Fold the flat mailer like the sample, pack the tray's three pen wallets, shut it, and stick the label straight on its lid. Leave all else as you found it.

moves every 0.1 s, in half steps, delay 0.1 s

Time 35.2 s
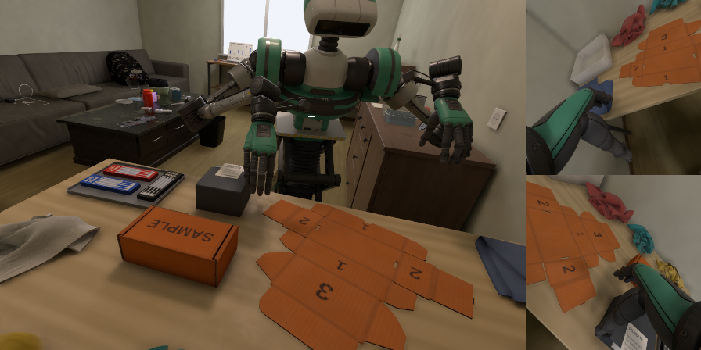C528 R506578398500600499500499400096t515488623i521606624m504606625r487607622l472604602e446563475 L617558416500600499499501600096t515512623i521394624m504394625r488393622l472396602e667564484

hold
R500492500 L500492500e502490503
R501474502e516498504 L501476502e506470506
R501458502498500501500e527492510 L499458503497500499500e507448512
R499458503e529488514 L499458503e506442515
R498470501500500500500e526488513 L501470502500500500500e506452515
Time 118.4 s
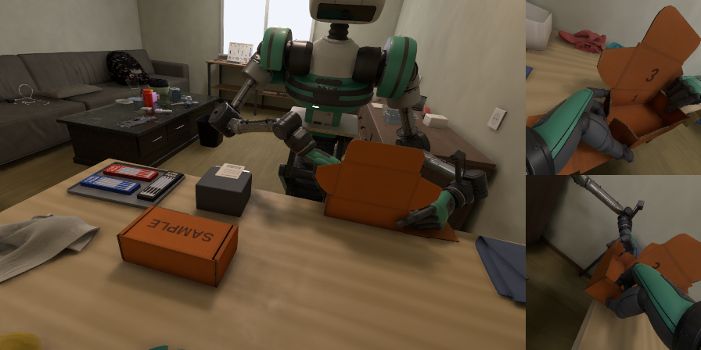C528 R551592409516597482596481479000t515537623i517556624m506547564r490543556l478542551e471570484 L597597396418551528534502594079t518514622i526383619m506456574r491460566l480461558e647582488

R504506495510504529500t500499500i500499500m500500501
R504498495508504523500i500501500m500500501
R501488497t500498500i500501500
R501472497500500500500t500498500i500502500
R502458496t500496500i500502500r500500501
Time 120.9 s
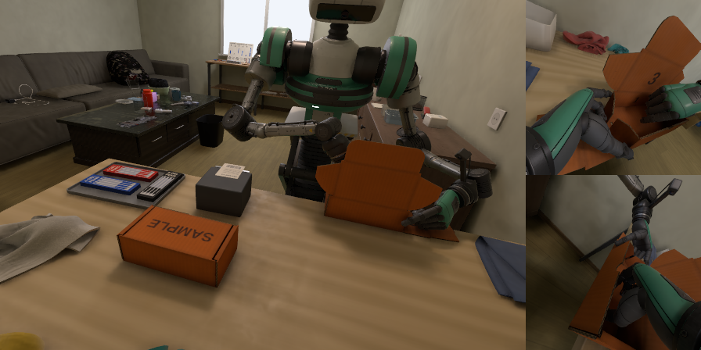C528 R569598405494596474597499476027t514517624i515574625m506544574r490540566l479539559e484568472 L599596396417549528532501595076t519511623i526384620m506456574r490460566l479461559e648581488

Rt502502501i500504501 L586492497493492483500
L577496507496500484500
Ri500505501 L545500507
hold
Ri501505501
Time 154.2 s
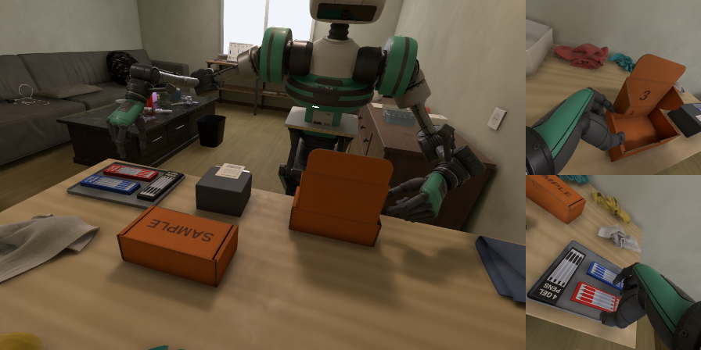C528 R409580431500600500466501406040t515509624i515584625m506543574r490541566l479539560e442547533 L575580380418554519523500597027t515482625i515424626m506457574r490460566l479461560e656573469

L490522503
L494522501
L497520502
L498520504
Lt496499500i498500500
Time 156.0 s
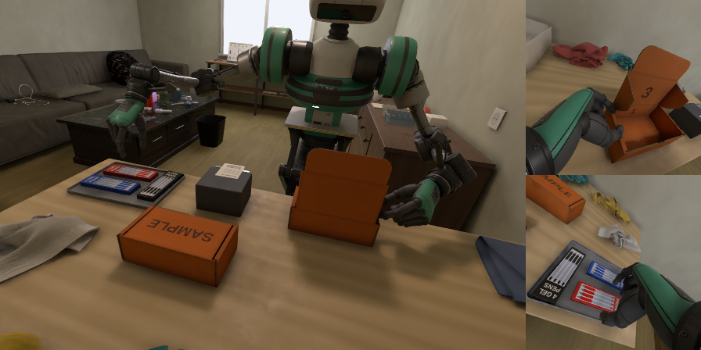C528 R409580431500600500466500406040t515509624i515584625m506543574r490541566l479539560e442547533 L574584380417554517522502598014t518471623i517428625m506456570r490460562l479461556e654575471

R485556490 Lt497508501i498500500r500499499l500499499
R488556491 Lm500499500l500499500
R492550493 Lt497507501i498499500m500500502r500499502l500500502
R498542497 Lm500500503
R501530497 Lt497506501r500500502l500501502
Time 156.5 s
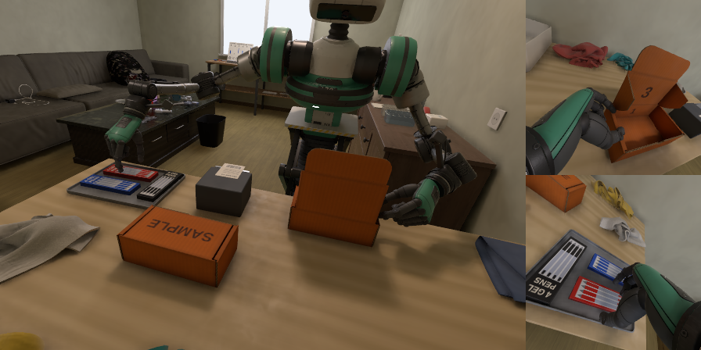C528 R406591430501600501465501406041t515508624i515585625m506543574r490541566l479539560e444550531 L574584380417554517522502598018t518475623i517427625m506456568r490459560l479460554e654575471

R502522499 Lm500500502r500500502l500501502
Li498499500m500500502
hold
Lr500500501
Lm500500501l501500501
Ri500499500
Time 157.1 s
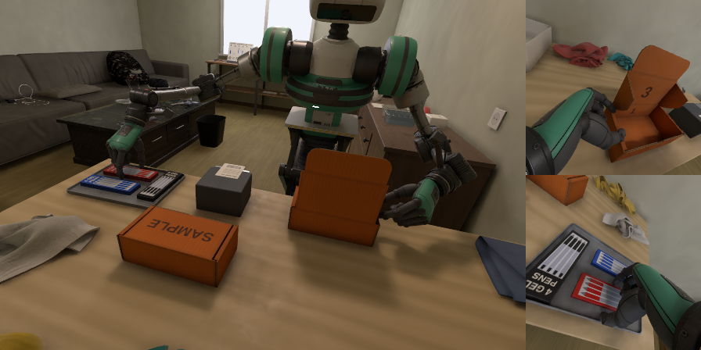C528 R406597430500600500465500406041t515508624i515585625m506543574r490541566l479539560e445552531 L574584380417554517522502598022t519478624i517426625m506456572r490459564l479461558e654575471

Rt500506500i500493500
Rt500511500i500488500
Rt500511500i500488500
Rt500509500i500495500
Rt500501500i501496500r500500499
Rt501509498i502489498m500500498r500500497l500501498
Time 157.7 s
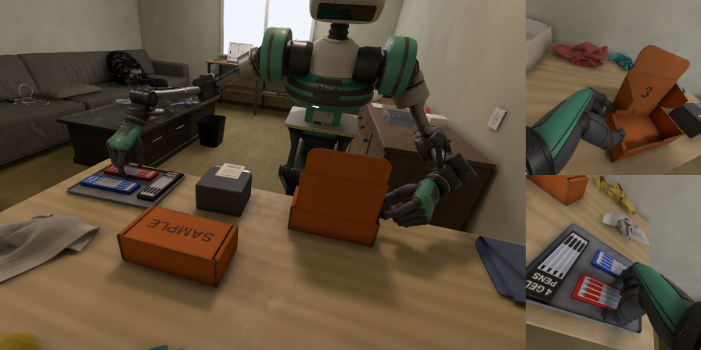C528 R406597430500600500465500406029t515516625i515577626m506543574r490541566l479539560e445552531 L574584380417554517522502598022t519478624i517426625m506456572r490459564l479461558e654575471

Rt501516497i502481496m500500497l501500497
Rt501519496i502481495m500500497r500500497
Rt501521496i502479495m500500497r500500497l501500497
Rm500500497r500500497
Rm500500497r500500497l500500497
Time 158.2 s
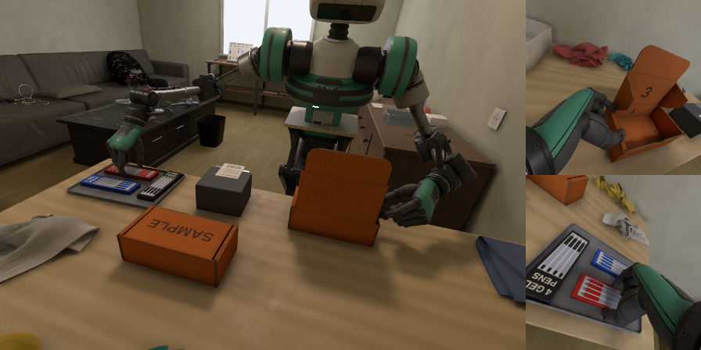C528 R406597430500600500465500406027t515517624i515574625m506543570r490540562l479539556e445552531 L574584380417554517522502598022t519478624i517426625m506456572r490459564l479461558e654575471

Rt501521496m500500497r500500497l500500498
R499494498
R499482498m500500497r500501497l500501498
R499460498
R502438499m500500497l500501498
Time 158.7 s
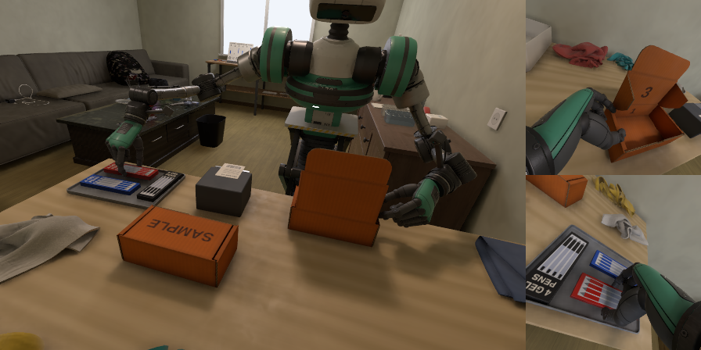C528 R406594430500600500465500406027t515516624i515574625m506544566r490541558l479540553e444552531 L574584380417554517522502598022t519478624i517426625m506456572r490459564l479461558e654575471

R513420502
R530408508m500501498r500501499l500501499
R558418509500500500500
R586440502
R604464493r499501499l500501500
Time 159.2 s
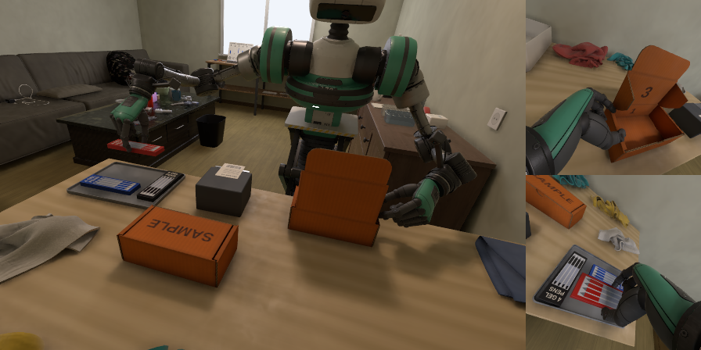C528 R414575431500600500465500406028t515516624i515574625m506544563r490542557l478541551e442547533 L574584380418554517522502598022t519478624i517426625m506456572r490459564l479461558e654575471

R609474489502502499500
R608484484
R608486480
R610490479
R610494479500502500500
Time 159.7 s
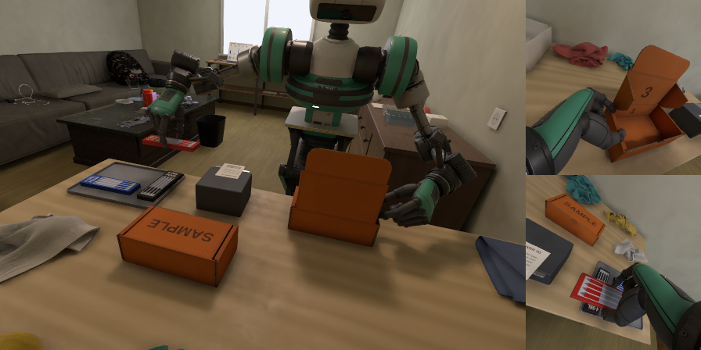C528 R442569428500600500464500407028t515516624i515574625m506545563r490543556l478542551e442546532 L574584380417554517522502598022t519478624i517426625m506456572r490459564l479461558e654575471

R611498476
R608500471
R606500465
R608502459
R611500460
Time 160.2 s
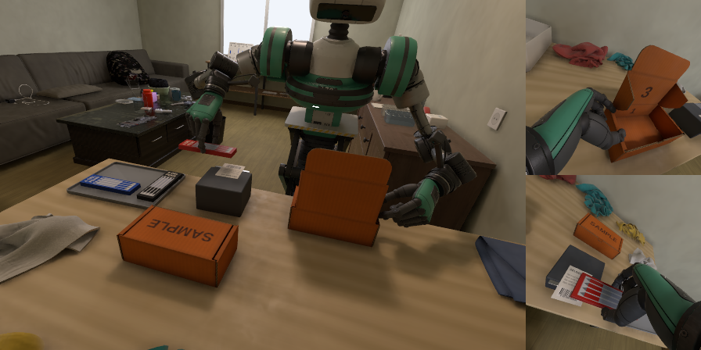C528 R469569421500600500463500407028t515516624i515574625m506545563r490543556l478542551e441547518 L574584380418554517522502598022t519478624i517426625m506456572r490459564l479461558e654575471

R611500464
R611500473499502498500
R611502481
R612506487
R611512490
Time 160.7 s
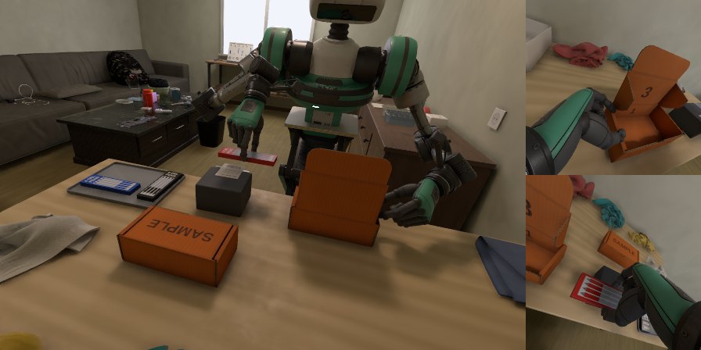C528 R497569414500600499462500408028t515516624i515574625m506545563r490543556l478542551e453559494 L574584380418554517522502598022t519478624i517426625m506456572r490459564l479461558e654575471

R612514491
R612516491500502500500
R612516487e576510439
R611516481e578504439
R606512467e580498443
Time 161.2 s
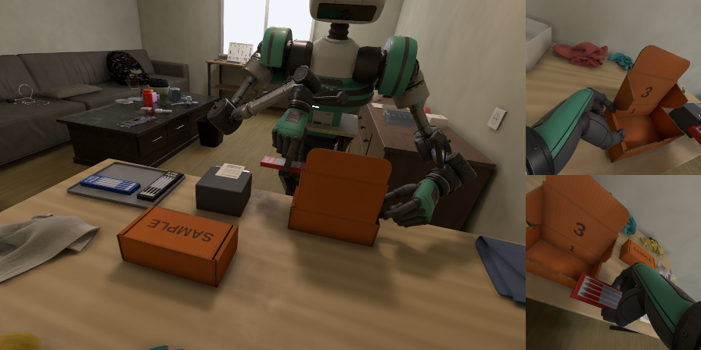C528 R526572411500600500461500408028t515516624i515574625m506545563r490543556l478542551e471565477 L574584380418554517522502598022t519478624i517426625m506456572r490459564l479461558e654575471

R599512455e574482440
R594508442e558454432
R588508432500502500500e549434428
R562506444e536442445
R529502470e516470475
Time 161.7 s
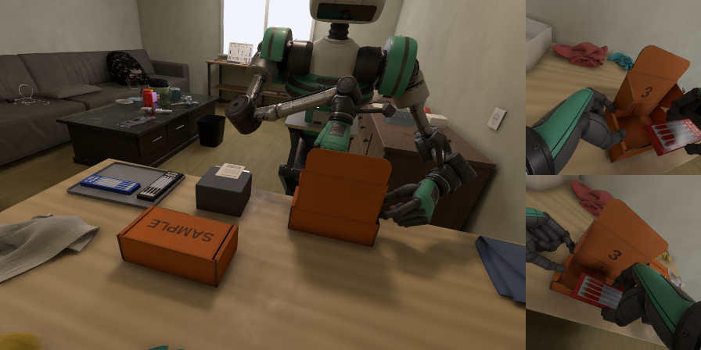C528 R550575398499600500460500408028t515516624i515574625m506545563r490543556l478542551e488557461 L574584380418554517522502598022t519478624i517426625m506456572r490459564l479461558e654575471

R504500491
hold
hold
R499502498
hold
R499502498
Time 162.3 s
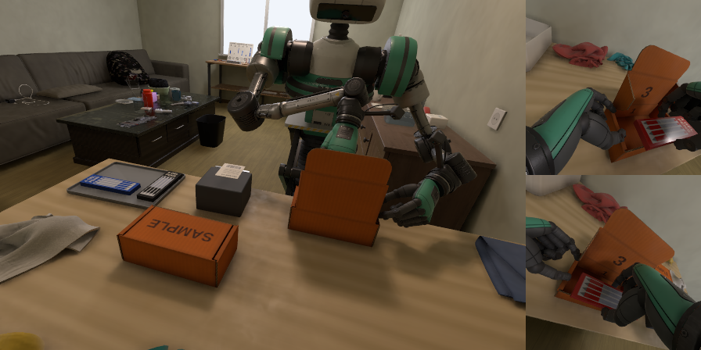C528 R551575396500600500460500408028t515516624i515574625m506545563r490543556l478542551e489554457 L574584380417554517522502598022t519478624i517426625m506456572r490459564l479461558e654575471

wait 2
R499502494
R495510475500496500500 L499522503
R490520455500494500500 L499528503
R489534449500494500500 L498530504
R492544458 L498528504
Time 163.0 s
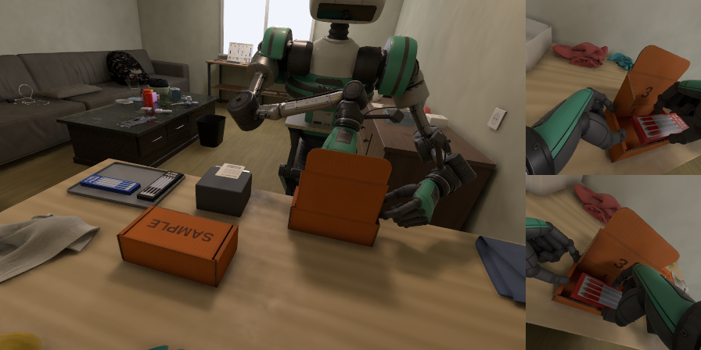C528 R550577391500600500462500407028t515516624i515574625m506545563r490543556l478542551e489553457 L574584380417553517522503598022t520479624i518426625m506456572r490459564l479461558e653575471

R495554475
R498558488
R498560492
R499560494e499514510
R500548496
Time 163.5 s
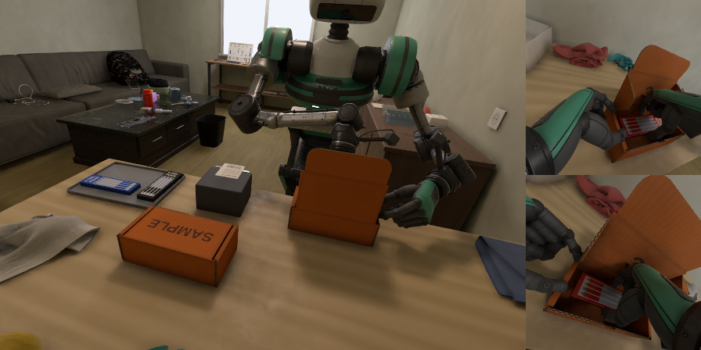C528 R549590386500600500464500407028t515516624i515574625m506545563r490543556l478542551e490557459 L574584380417553517522503598022t520479624i518427625m506456572r490459564l479461558e653575471

R499534498
R501518497
hold
hold
Rt500516497i502485497
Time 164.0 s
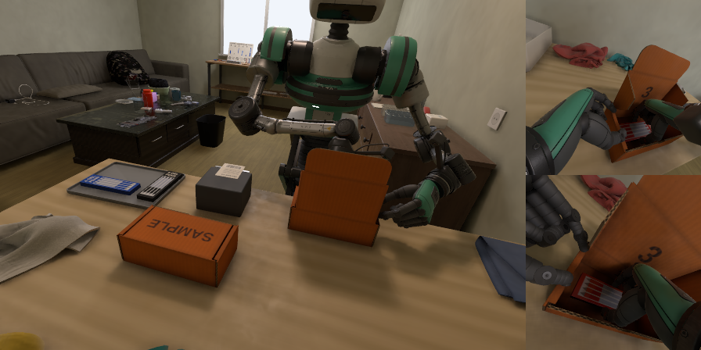C528 R549597385500600500464500407028t515516624i515574625m506545563r490543556l478542551e490558461 L574584380417553517522503598022t520479624i518426625m506456572r490459564l479461558e653575471

Rt500505499i501495499
Rt500499500i500501500
Rt500499500i500501500
Rt500498500i500502500
Rt500498500i500502500
hold
Ri500502500
hold
R499498498i500502500
R499488498t501499500
R500456500i500502500
R502424503t501500500
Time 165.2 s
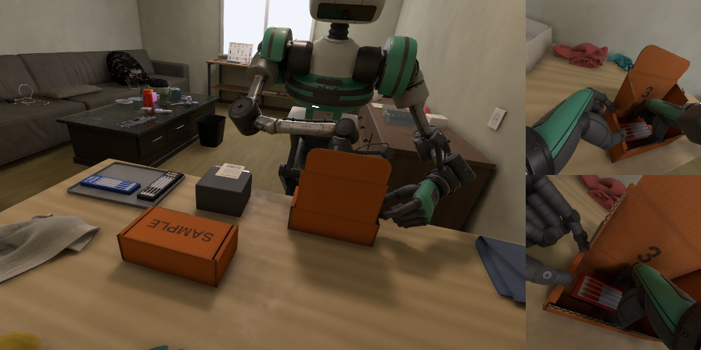C528 R549596386500600499464499407033t515513624i515577625m506545563r490543556l478542551e490558461 L574584380417553517522503598022t520479624i518427625m506456572r490459564l479461558e653575471

R506412515t500501500i500501500m500499503r500499502l500499502
R504418532m500500506r500499504l501498503e492476486
R484440557t499501500m500498507l501498506e462478498
R458460577m500500506r500499506l500499504e433482513
R432476575m500500505l500500503e418492530
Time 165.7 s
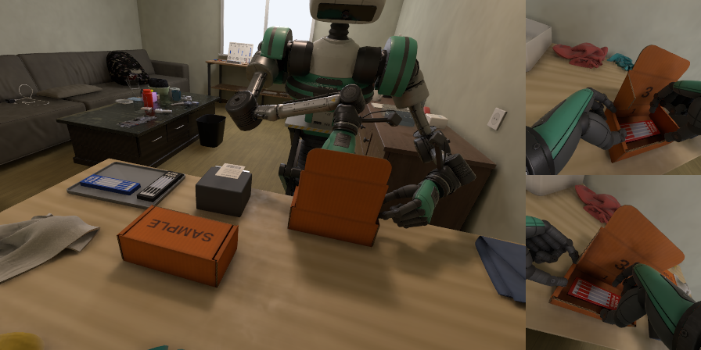C528 R549577393500600499464499407033t516513624i515579625m506544568r490542560l478540554e487553458 L574584380417553517522503598022t520479624i519427625m506456572r490459564l479461558e653575471

R416482562m500501504r500499505l500500502e416498543
R400486543i500501500r500500502e412498552
R392492529r500500502e412494559
R386496519l501500501e414490567
R386498514e418484574
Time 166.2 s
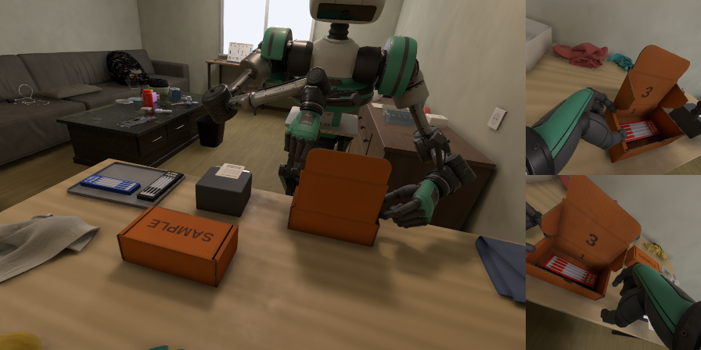C528 R528572408500600499464499407033t515514624i515579625m506544574r490541565l478540558e465552469 L574584380417553517522503598022t520479624i519426625m506456572r490459564l479461558e653575471

R386500514503502501500e422478581
R388502518l500499501
R389502519
R390502521502500499500
R389502519
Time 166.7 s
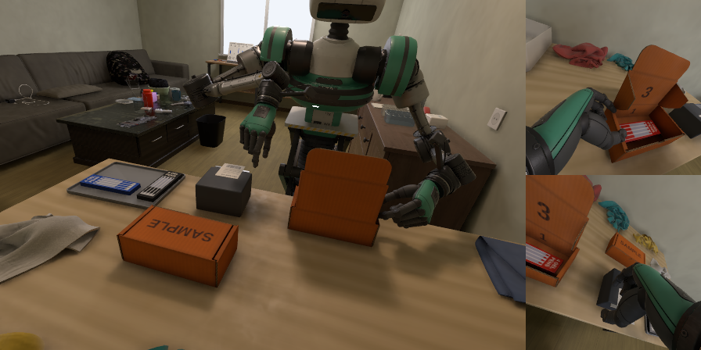C528 R500571413500600500463500407033t515514624i515579625m506544574r490541566l478539559e446546491 L574584380417553517522503598022t520479624i519427625m506456572r490459564l479461558e653575471

R390502517
R388502513
R389500510
R388502506
R388502502
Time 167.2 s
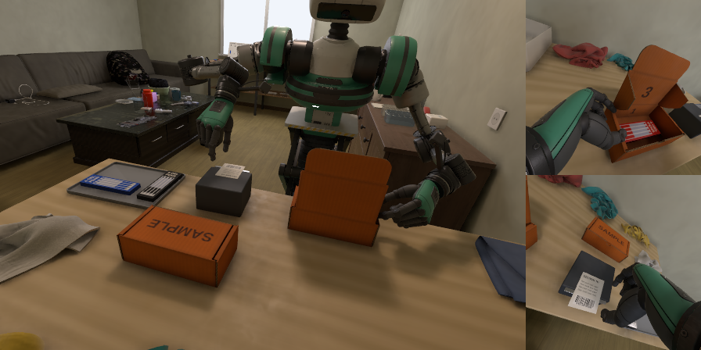C528 R472571419500600500463500407033t515514624i515579625m506544574r490541566l478539560e436533514 L574584380417553517522503598023t520479624i518427625m506456572r490459564l479461558e653575471

R387506500
R389508499
R390512496
R390512493
R389516492
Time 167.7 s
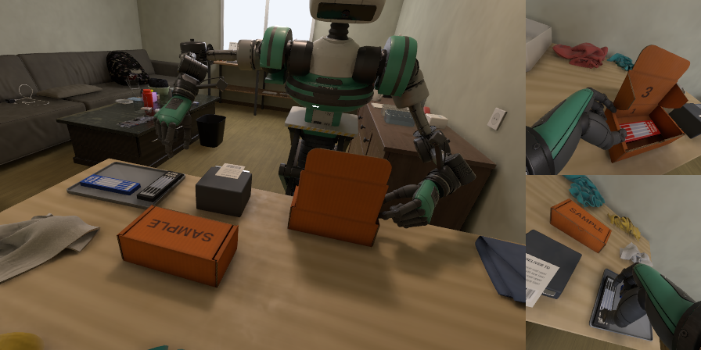C528 R443572420500600500463500407033t515514624i515579625m506544574r490541566l478539560e434521526 L574584380417553517522503598022t520479624i518426625m506456572r490459564l479461558e653575471

R388518490
R390520484
R391520482
R391522479
R399522477
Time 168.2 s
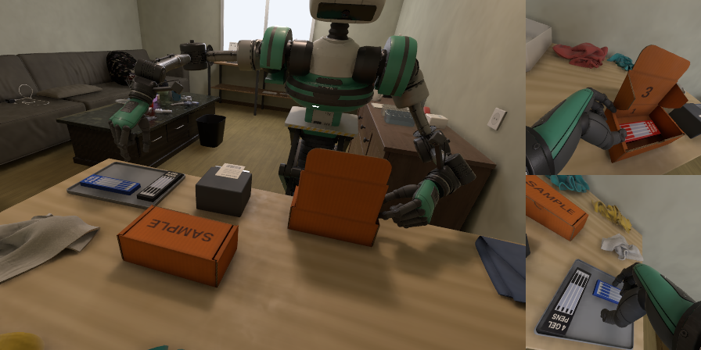C528 R415576418501600500463501407033t515514624i515579625m506544574r490541566l478539560e434524524 L574584380417553517522503598022t520479624i519427625m506456572r490459564l479461558e653575471

R436516481
R476506491
R498500497499502503500
hold
hold
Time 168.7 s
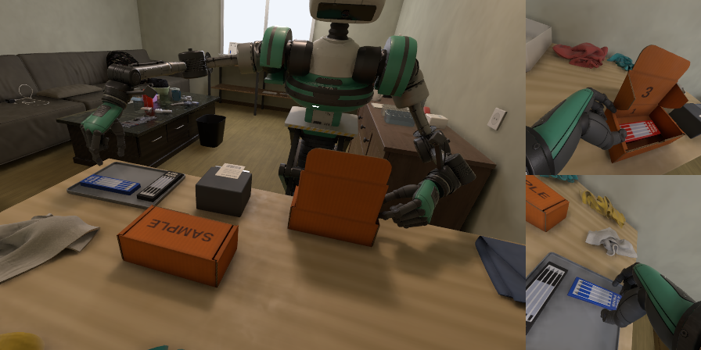C528 R401579415500600500463500407033t515514624i515579625m506544574r490541566l478539560e435529518 L574584380417553517522503598023t520479624i519427625m506456572r490459564l479461558e653575471

hold
hold
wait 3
R500524488t500495500i500506500
R498546480t500494500
R498562476502498499500t500495500
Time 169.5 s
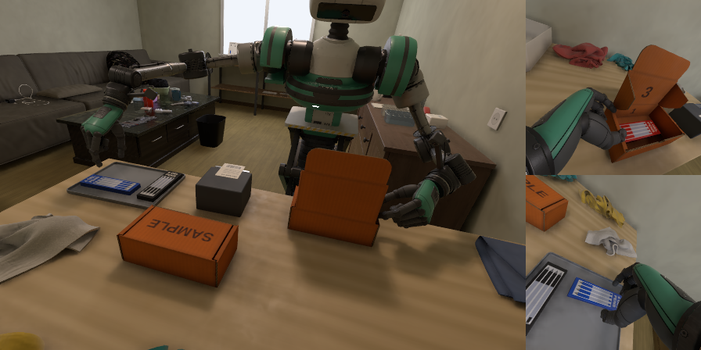C528 R401580415500600500462500407034t515513624i515580625m506544574r490541566l478539560e435530518 L574584380417553517522503598022t520479624i518426625m506456572r490459564l479461558e653575471

R496560477
R497554483
R500544491
R501534497
R502524499
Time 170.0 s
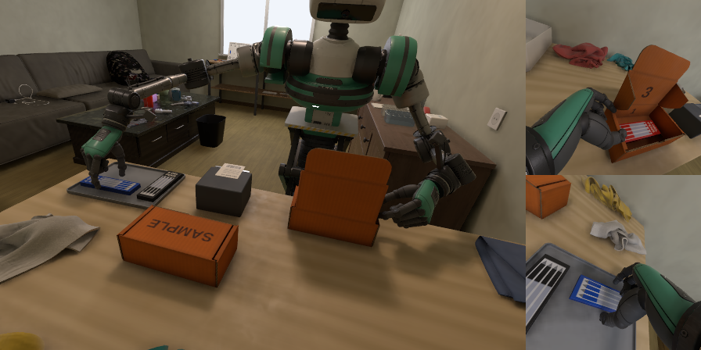C528 R401595411500600500463500407041t515508624i515585625m506544574r490541566l478539560e437537512 L574584380417553517522503598023t520479624i519427625m506456572r490459564l479461558e653575471

R499512498
hold
R500502496
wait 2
Rt500507500i500493500
Rt500513500i500488500
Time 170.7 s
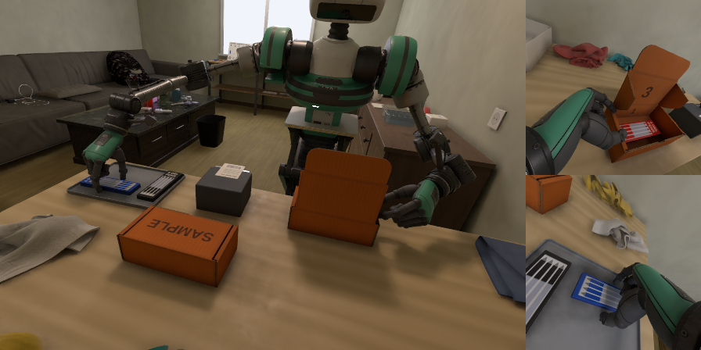C528 R401597411500600500463500407041t515508624i515585625m506544574r490541566l478539560e438538512 L574584380417553517522503598023t520479624i519427625m506456572r490459564l479461558e653575471

Rt500513500i500487500
Rt501504500i501496500
Rt501509499i502490499m500500498r500500498l501501498
Rt501517497i502483497m500500497r500500497
Rt501519496i502482496l501501497
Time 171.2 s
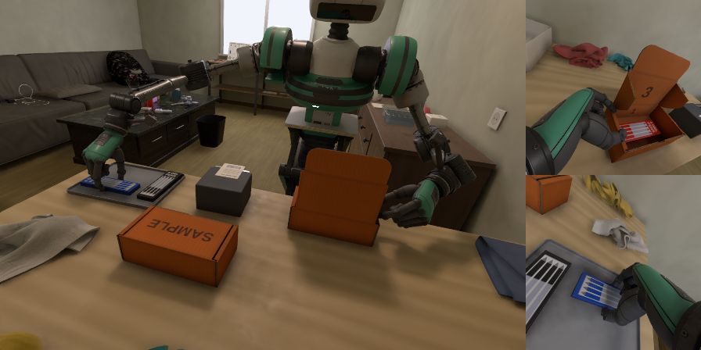C528 R401597411500600500463500407029t515517625i515577625m506544574r490541566l478539559e438538512 L574584380417553517522503598023t520479624i519427625m506456572r490459564l479461558e653575471

Rt501521496i502479496m500500497r500500497
Rm500500497r500500497l501500498
Rm500500497l500500498
R501494497m500500497r500500497l500500498
R501484497
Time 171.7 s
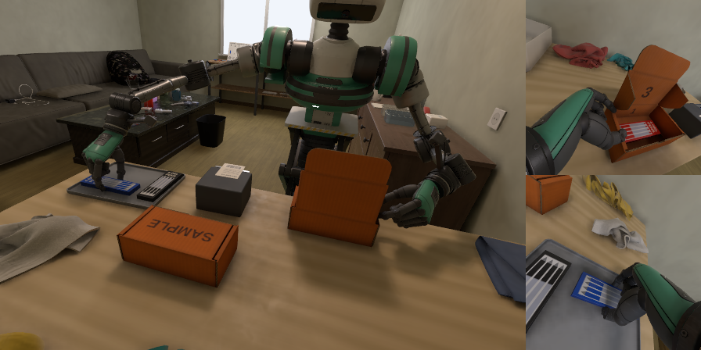C528 R401597411500600500463500407027t515518624i515575625m506544569r490540561l479540555e438538512 L574584380417553517522503598023t520479624i519427625m506456572r490459564l479461558e653575471

R501464497m500500497r500501497l500501498
R500442496
R509422500m500500497r500501497l500501498e489466513
R525412507
R551420512
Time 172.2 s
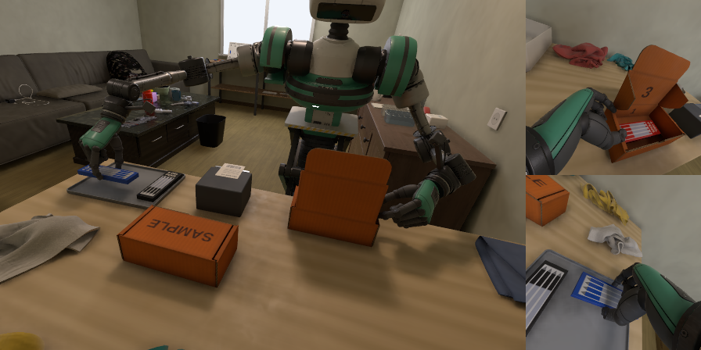C528 R401588411500600500463500407027t515518624i515575625m507544565r490541558l478541553e436534513 L574584380417553517522503598023t520479624i519427625m506456572r490459564l479461558e653575471

R576438516m500501499r500501499l500501499
R594462520
R603474520
R606482516
R606488513502502499500
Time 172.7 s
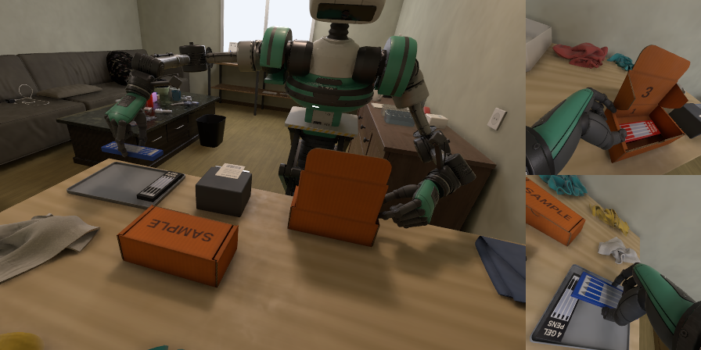C528 R420571416500600500463500407027t515518624i515575625m507545563r490542556l478542551e434524523 L574584380417553517522503598023t520479624i519427625m506456572r490459564l479461558e653575471

R607492510
R608494508
R608496503
R607498499
R607500494
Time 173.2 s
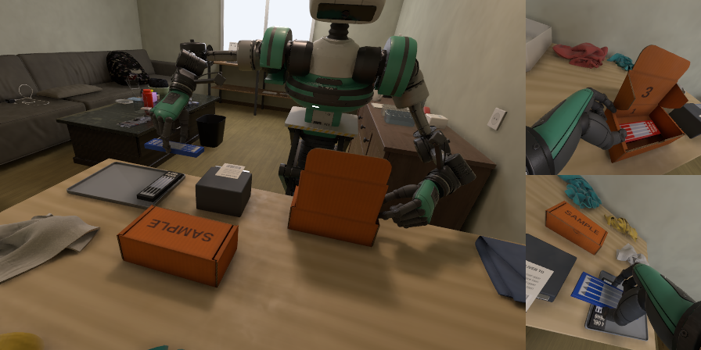C528 R447569419500600500462500408027t515518624i515575625m507545563r490542556l478542551e434523524 L574584380417553517522503598023t520479624i519427625m506456572r490459564l479461558e653575471

R607500490e508548445
R607502485e513552435
R607502483e520556426
R608502484e528556420
R608502487e535552416
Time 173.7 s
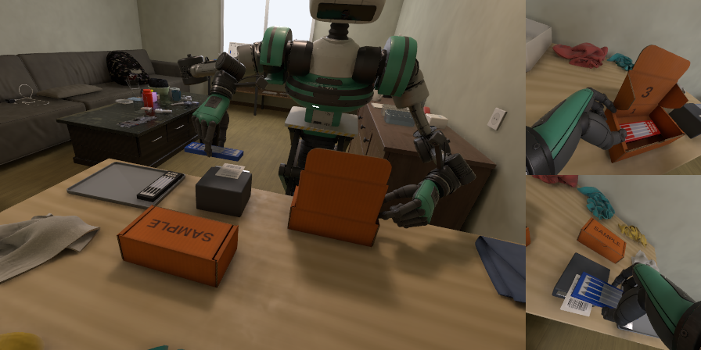C528 R474568417500600500462500408027t515518624i515575625m507545563r490542556l478542551e437535510 L574584380417553517522503598023t520479624i518427625m506456572r490459564l479461558e653575471

R608502487e541548414
R609504489e548544415
R609508489e556540417
R607512490500502500500e562534419
R608514487
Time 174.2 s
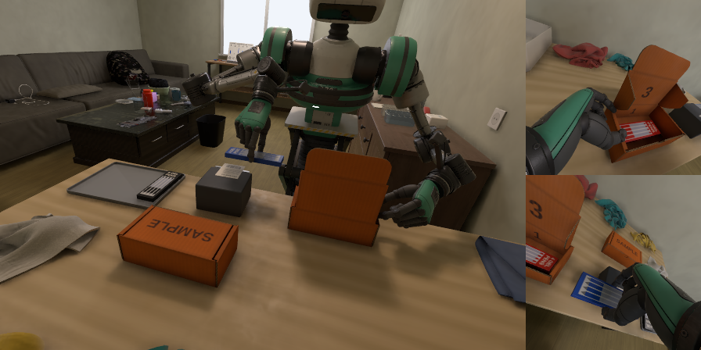C528 R502569414500600500462500408027t515518624i515575625m507545563r490542556l478542551e448547489 L574584380417553517522503598023t520479624i519427625m506456572r490459564l479461558e653575471

R607518485
R605516479
R606516476
R601514468e584506438
R597512456e583496444
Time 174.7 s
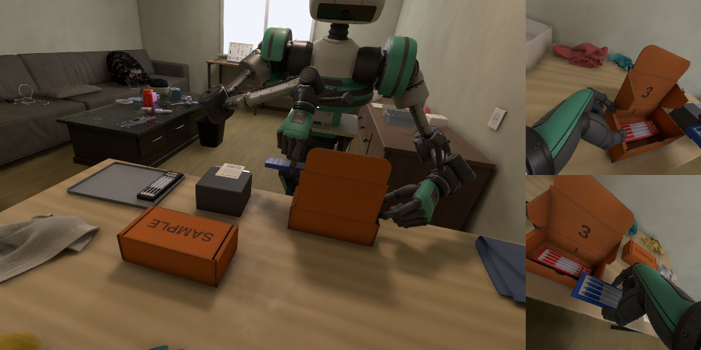C528 R529573410500600500461500408027t515518624i515575625m507545563r490542556l478542551e467554470 L574584380417553517522503598023t520479624i519427625m506456572r490459564l479461558e653575471

R589510442e582486446
R586510433e573464447
R564508443e550456455
R531504466
hold
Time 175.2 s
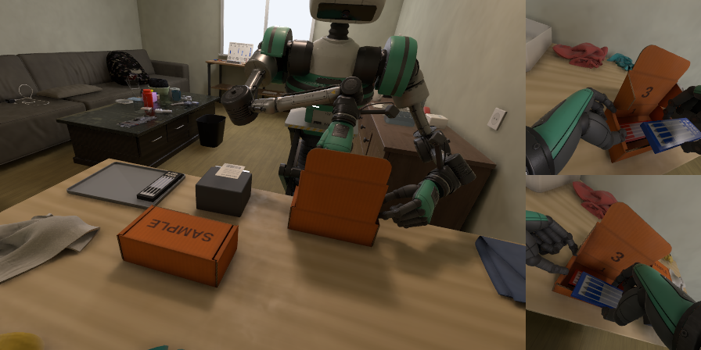C528 R551575397500600500461500408027t515518624i515575625m507545563r490542556l478542551e485548456 L574584380417553517522503598023t520479624i519427625m506456572r490459564l479461558e653575471

hold
hold
R494510473500498500500
R491520452500496500500
R488534447
